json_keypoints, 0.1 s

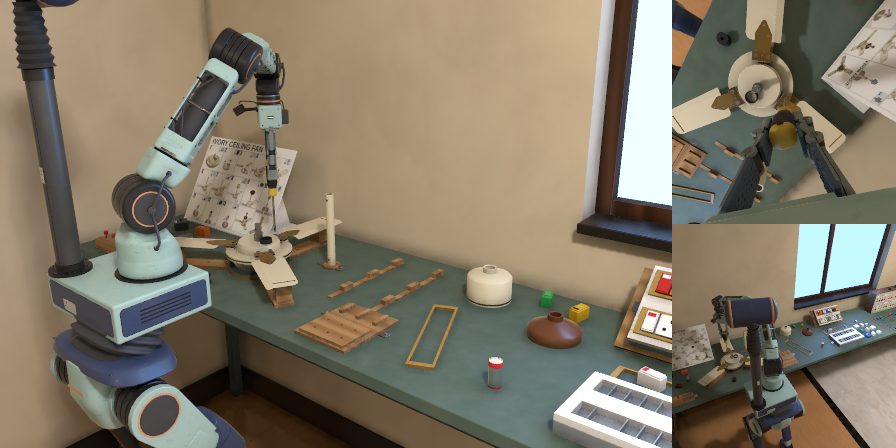R 531 171 260, -2 0 -100, 61 79 -2, 31. Base. Camera -651 -1167 689, 69 65 -31, 67 -74 -3
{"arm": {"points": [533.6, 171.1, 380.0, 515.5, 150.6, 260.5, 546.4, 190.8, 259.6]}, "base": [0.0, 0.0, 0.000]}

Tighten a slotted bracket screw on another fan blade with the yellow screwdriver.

{"arm": {"points": [534.0, 173.5, 380.9, 528.2, 151.4, 261.2, 535.4, 192.6, 260.6]}}
